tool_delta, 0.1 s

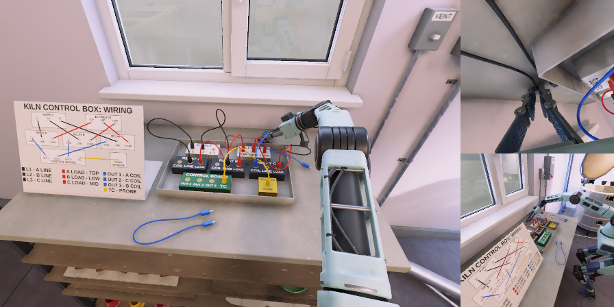R 150 565 801, -60 67 44, -60 -1 -80, 11. Base. Camera 588, 0 63 77, 100 0 0

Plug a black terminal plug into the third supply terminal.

R497500497500500500489 B500500500
